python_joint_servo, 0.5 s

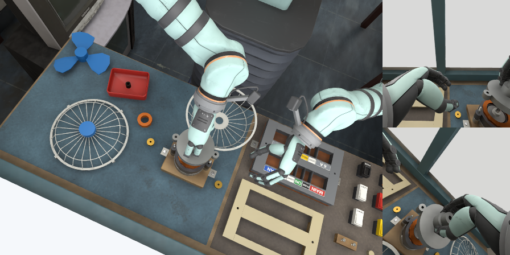R joints 99 32 -104 98 74 -75 127, 513 -17 186, 0 1 -100, 100 -5 0, 25, tips 13 20 104, 20 57 105, 5 58 105. L joints 24 38 -30 116 39 -68 106, 504 124 181, 25 -65 -71, -94 -35 0, 32, tips 13 -17 104, 20 -62 105, 5 -62 105. Torso joints 298. Base. Camera 714 -15 756, -38 -5 -93, -38 92 11
right.servo_j([1.724, 0.557, -1.812, 1.707, 1.292, -1.306, 2.218])
right.gripper.move(0.025)
right.move_thumb(0.013, 0.020, 0.104)
right.move_index(0.020, 0.057, 0.105)
right.move_middle(0.005, 0.058, 0.105)
left.servo_j([0.412, 0.669, -0.518, 2.026, 0.676, -1.182, 1.854])
left.gripper.move(0.032)
left.move_thumb(0.013, -0.017, 0.104)
left.move_index(0.020, -0.062, 0.105)
left.move_middle(0.005, -0.062, 0.105)
torso.move(0.298)
base.move(0.000, 0.000, 0.000)

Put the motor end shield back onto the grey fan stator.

right.servo_j([1.709, 0.545, -1.817, 1.697, 1.278, -1.307, 2.229])
right.gripper.move(0.010)
right.move_thumb(0.015, 0.046, 0.095)
right.move_index(0.018, 0.043, 0.101)
right.move_middle(0.005, 0.045, 0.100)
left.move_middle(0.005, -0.061, 0.105)
